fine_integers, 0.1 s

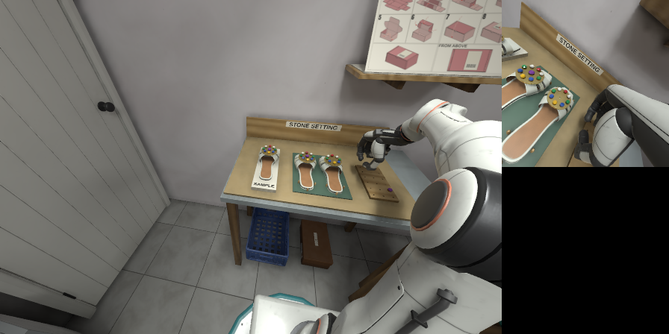R 651 -195 925, 0 1 -100, 100 8 0, 10, tips 24 44 154, 25 89 157, 9 62 105, -14 58 93, -30 56 84. Base. Camera 25 171 1364, 76 14 -64, 18 -98 0
65088,-19515,92520,-21291,-23029,-178,968,2432,4436,15439,2521,8914,15713,880,6154,10458,-1411,5798,9266,-3024,5570,8431,0,0,0

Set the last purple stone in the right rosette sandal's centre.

62783,-24453,92038,-22953,-21401,16,949,2423,4448,15437,2519,8888,15701,839,6216,10470,-1413,5715,9426,-2978,5581,8446,0,-2,1
